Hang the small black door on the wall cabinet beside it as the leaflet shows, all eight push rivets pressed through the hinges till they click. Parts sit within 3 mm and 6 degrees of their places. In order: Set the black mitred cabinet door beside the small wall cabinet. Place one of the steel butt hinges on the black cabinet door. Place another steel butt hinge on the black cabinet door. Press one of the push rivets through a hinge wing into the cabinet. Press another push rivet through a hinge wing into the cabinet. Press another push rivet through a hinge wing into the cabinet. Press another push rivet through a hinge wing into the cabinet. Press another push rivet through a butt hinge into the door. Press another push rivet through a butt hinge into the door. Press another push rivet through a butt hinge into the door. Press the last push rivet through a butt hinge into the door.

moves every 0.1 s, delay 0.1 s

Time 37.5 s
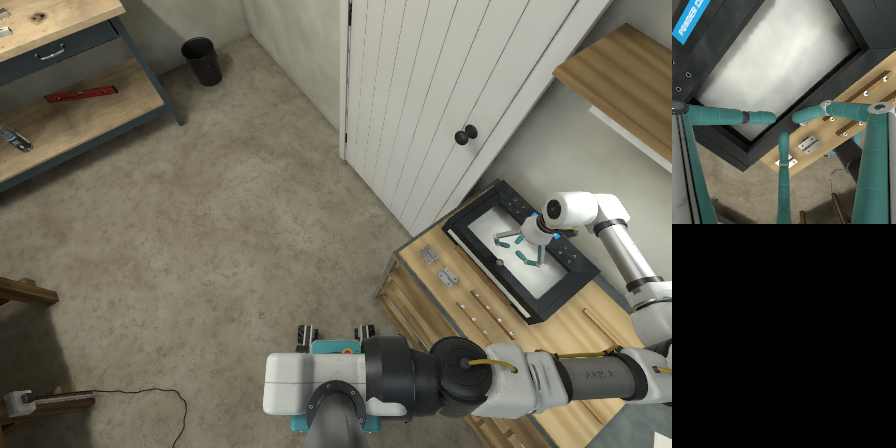C567 R630748333501600500441501419024t500482667i516509667m484509667e641657246

R467500492500476501500t500499501i501500501m499500501
R467501493500476501500
R467501493500476500500
R467501493500475500500
R467501492500475500500
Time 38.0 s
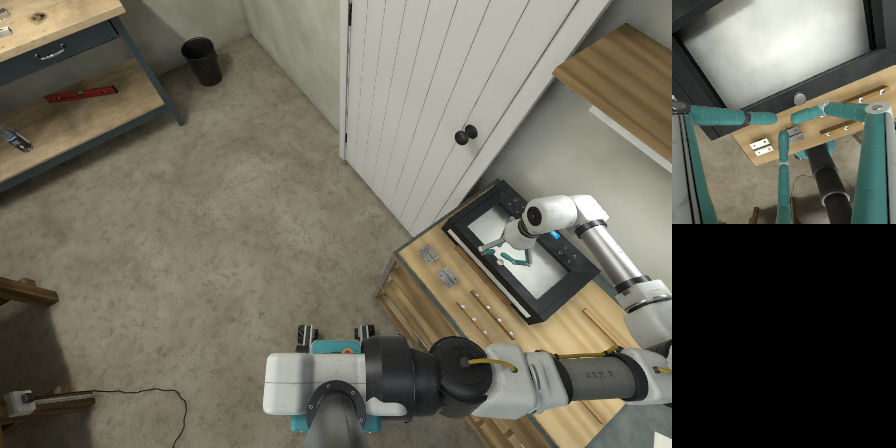C567 R618749330501600500472501404021t500483667i515508667m485508667e641657246

R467501492500475500500
R467502492500476500500
R467502492500476500500
R468502492499476500500
R468502492499476501500
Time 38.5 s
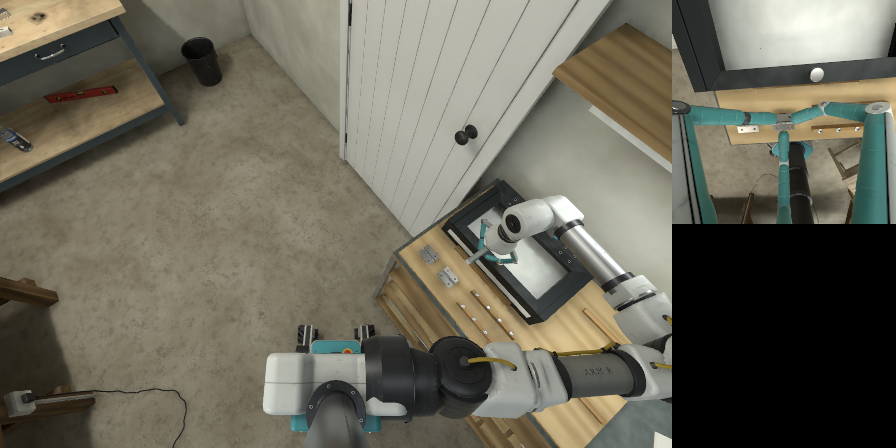C567 R605750327501600501506501400021t500483667i515508667m485508667e641658248

R468503493499475501500
R470508493500475501500
R472514493500475500500
R476525494500476500500
R479535495500478500500
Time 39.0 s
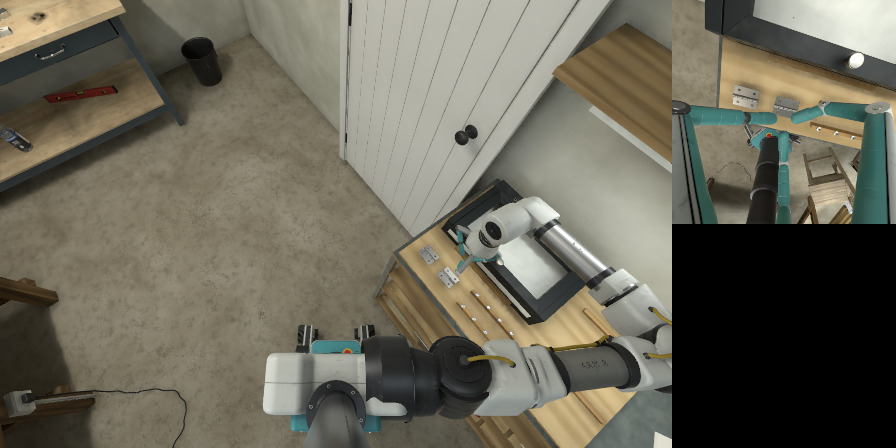C567 R593753325500600500540500408021t500483667i515508667m485508667e641660253

R485545496500484500500
R489550497e498511516
R493548497e498508515
R496540498e498506512
R498529499e498507508
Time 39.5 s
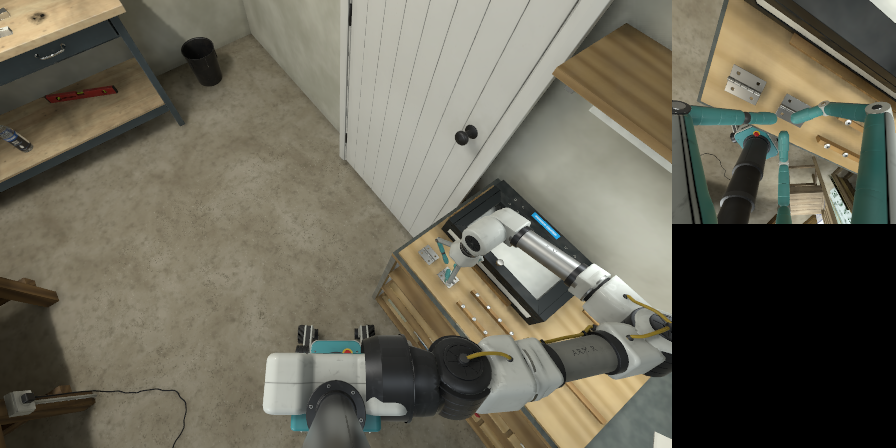C567 R587771323500600500558500418021t500483667i515508667m485508667e639664260

R499520498e499505504
R499511499
R499505499
hold
hold
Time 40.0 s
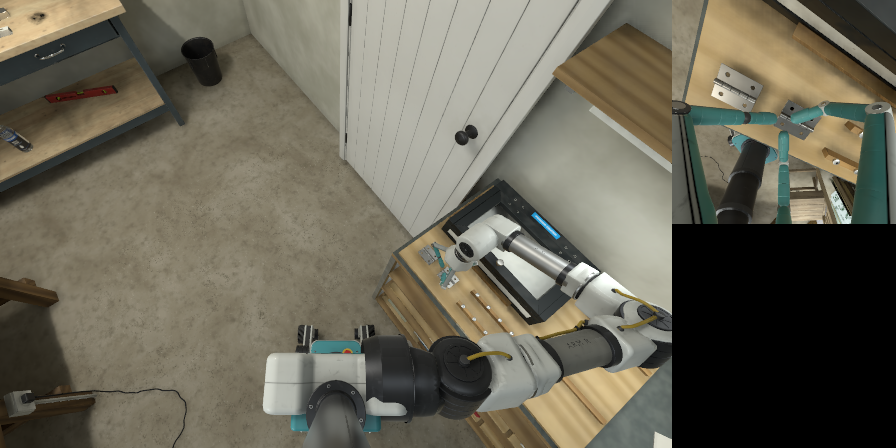C567 R587779323500600500558500418021t500483667i515508667m485508667e639666263

hold
R499502500500499500500
R498505500
R498510501
R498512500
R499510500
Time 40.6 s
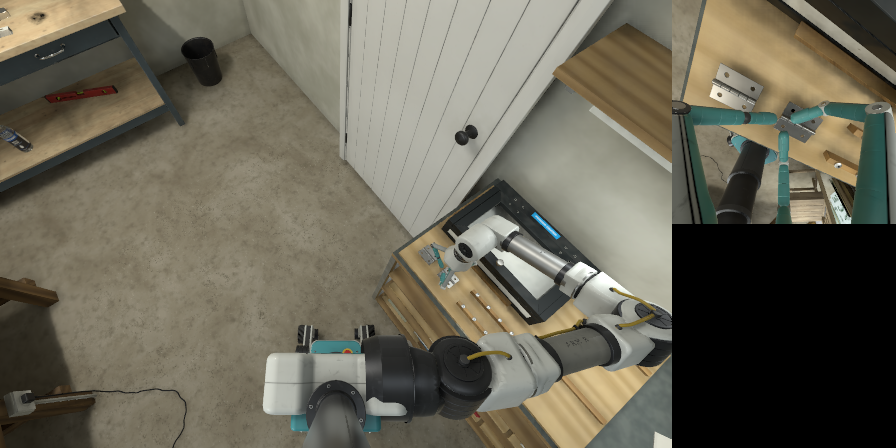C567 R587781324500600500559500419021t500483667i515508667m485508667e639667264

R499507500
hold
hold
R499500499
hold
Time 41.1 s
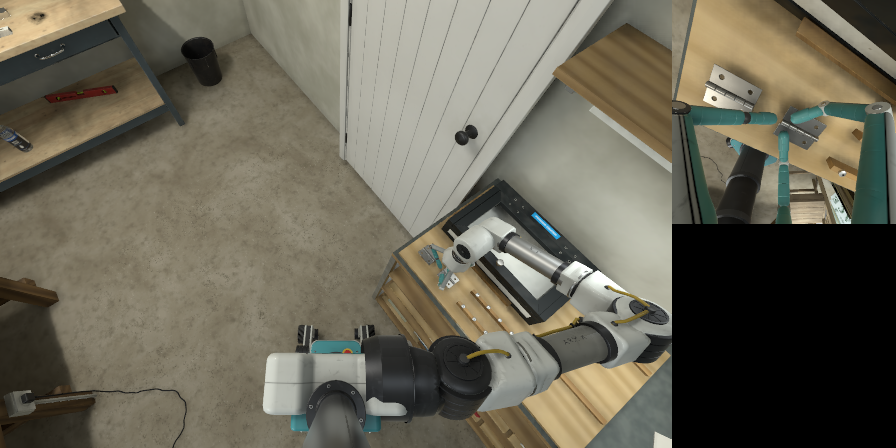C567 R587784324500600500559500419021t500483667i515508667m485508667e638668265

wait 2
Rt500505500i496498500m504498500
hold
Rt500505500i496498500m504498500
Rt500505500i496498500m504498500
Rt500505500i496498500m504498500
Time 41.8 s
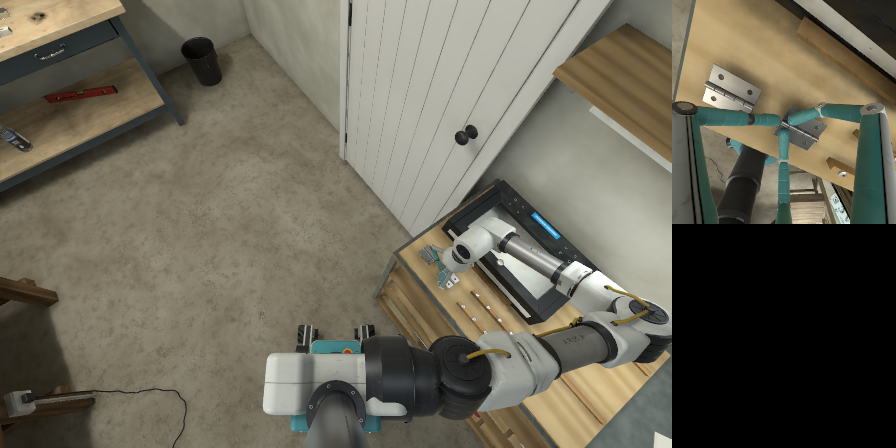C567 R587784324500600500559500419011t500489667i511506667m489506667e638668265

Rt500505500i496498500m504498500
Rt500501500i499500500m501500500
Rt500502498i496498497m504498497
Rt500504497i494496496m506497496
hold
R499497499t500503498i494497496
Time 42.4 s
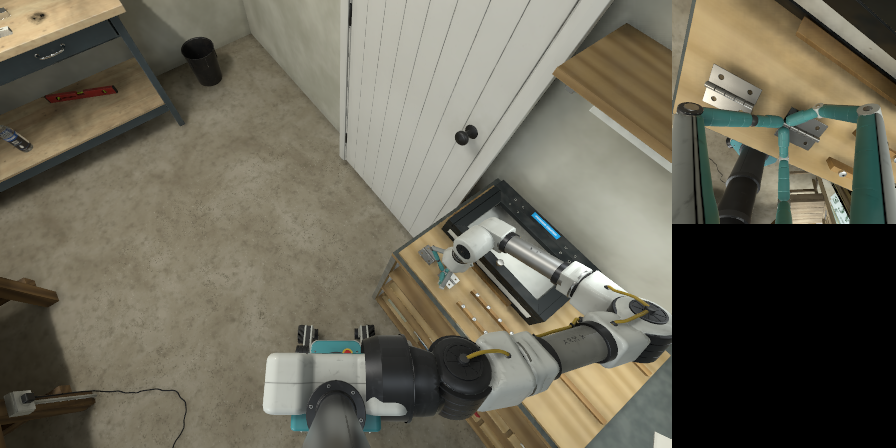C567 R587784324500600500559500419006t500493667i509505667m491505667e638668265

R499493499
R499486499i494499497
R498477499
R498467499
R498457499t500502499
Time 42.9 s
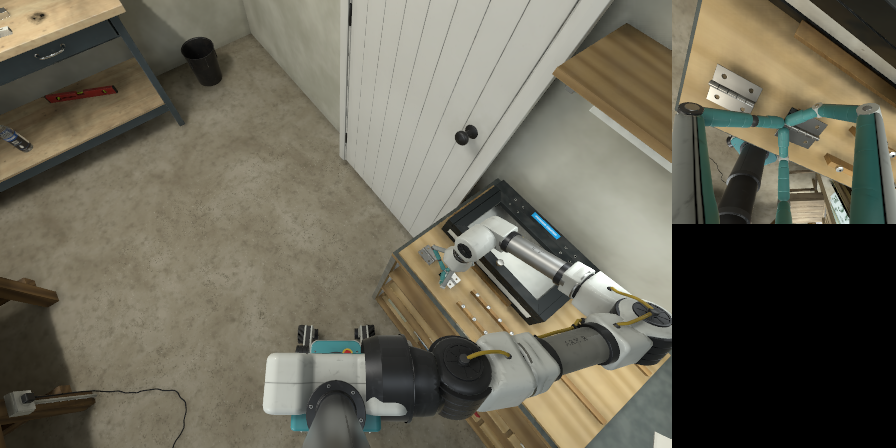C567 R587781324500600500559500419005t500494666i509504667m491505667e638667264

R501448500
R506439500
R517439502i493500496
R532447504m507498496
R548462506
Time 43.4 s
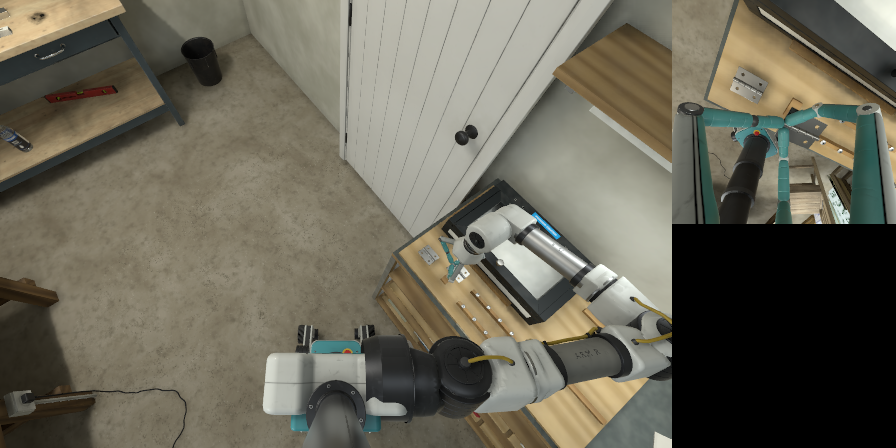C567 R589761324500600501558500419005t500494666i509504667m491505667e640662256

R560478508t500501500i493500497
R567490509
R571496509
R572498509
R572498509
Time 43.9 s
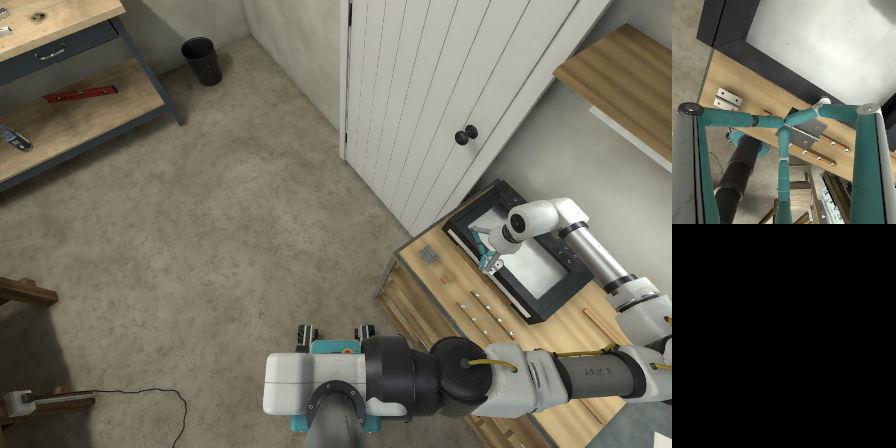C567 R612752328500600500559500419005t500494667i509504667m491505667e641657247

R572498509
R572498509
R572498509
R572498510
R571499510
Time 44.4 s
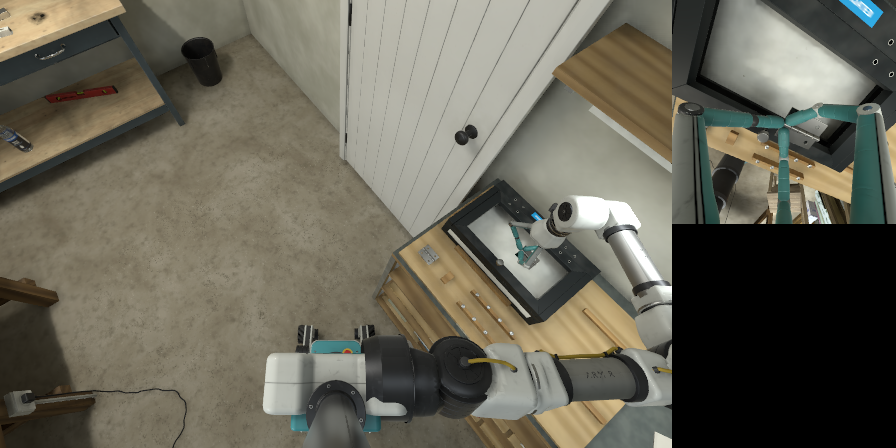C567 R642752333499600500559500419005t500494667i509504667m491505667e641657246

R570500510
R566502508
R560506507
R549511505
R536516504e496511526
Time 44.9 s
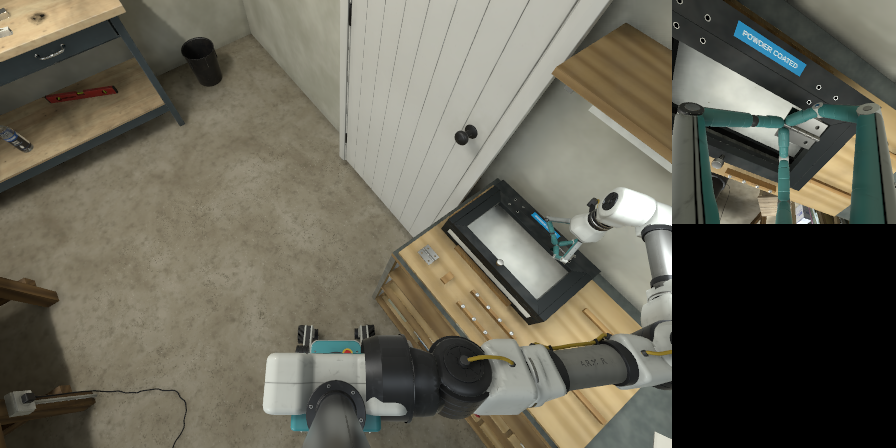C567 R669753337499600500559500419005t500494667i509504667m491505667e640660254

R523518502t500501500m507498495e496508522
R511515501
R504510500
R500505499
hold
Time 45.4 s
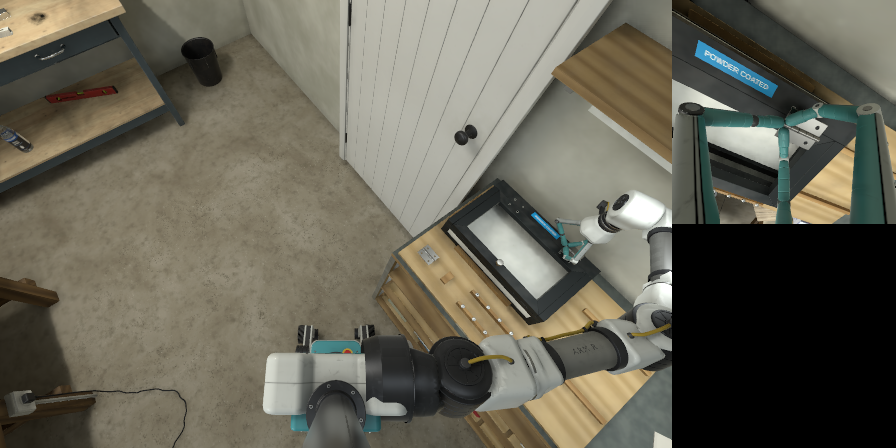C567 R679760339499600500559500419005t500494667i509504667m491505667e639663261

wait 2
Rt500500499
Rt500500499
Rt500500501
Rt500500501m508498496
hold
R498499499
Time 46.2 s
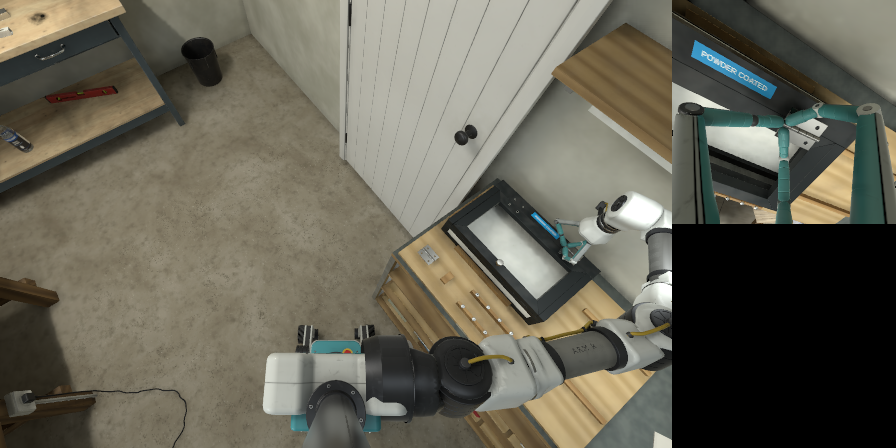C567 R680761339500600500559500419006t500493667i509504667m491505667e639663261

R497502500
R497505501500499500500
R497508501
R497509501
R497508500
R497505500t500501499
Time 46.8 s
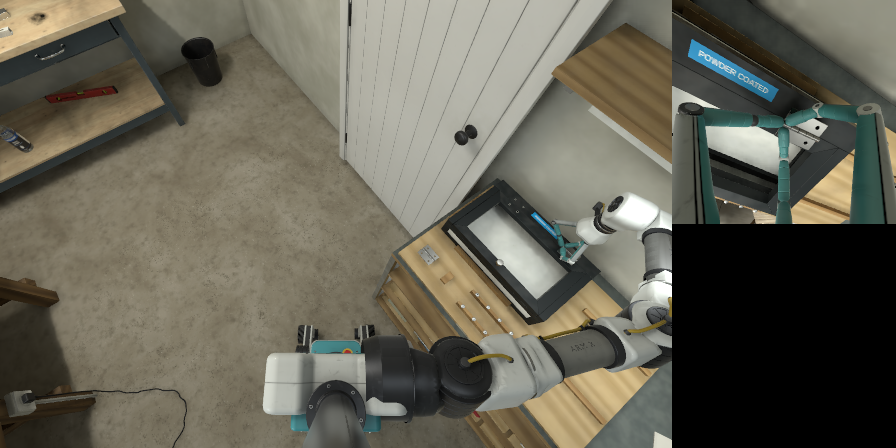C567 R679763339500600500559500419006t500493667i509504667m491505667e638664263

R498502499
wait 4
Ri496500499m504499498
Rt500500501i499500500m501500500
Rt500499500i501500500m499500500
R498499499t500498500i502501500m498501500
